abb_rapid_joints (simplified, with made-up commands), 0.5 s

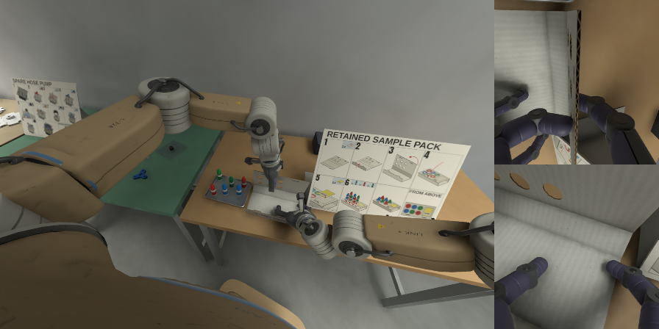R joints 79 0 -124 89 -18 -49 -142, 458 38 16, 64 38 -66, 51 -86 0, 63, tips 0 -39 146, 0 40 147. L joints 92 16 -100 86 -68 -15 -9, 496 118 98, 34 -11 -93, 92 22 31, 0, tips 0 3 147, 0 -11 109. Torso joints 505. Base. Camera 93 37 577, 63 31 -71, 44 -90 0
T_ROB_R: MoveAbsJ [79.4,0.4,-124.4,89.4,-18.1,-49.3,-142.4], v10, fine, tool0;
T_ROB_R: g_MoveTo 62.6;
T_ROB_R: Set_thumb [0.0,-39.4,146.1];
T_ROB_R: Set_index [0.0,39.7,146.6];
T_ROB_L: MoveAbsJ [92.3,15.6,-99.8,85.8,-67.6,-14.8,-9.3], v10, fine, tool0;
T_ROB_L: g_MoveTo 0.0;
T_ROB_L: Set_thumb [0.0,2.5,147.5];
T_ROB_L: Set_index [0.0,-11.4,108.6];
Set_torso [504.9];
Set_base [0.0,0.0,0.0];

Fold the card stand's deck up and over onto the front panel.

T_ROB_R: MoveAbsJ [78.6,0.0,-124.7,88.1,-18.6,-48.4,-142.5], v20, fine, tool0;
T_ROB_R: g_MoveTo 65.1;
T_ROB_R: Set_thumb [0.0,-41.1,146.6];
T_ROB_R: Set_index [0.0,40.7,147.6];
T_ROB_L: MoveAbsJ [91.8,15.1,-101.7,102.0,-72.2,-31.6,7.5], v150, fine, tool0;
T_ROB_L: g_MoveTo 0.2;
T_ROB_L: Set_thumb [0.0,-2.2,145.0];
T_ROB_L: Set_index [0.0,-11.5,107.9];
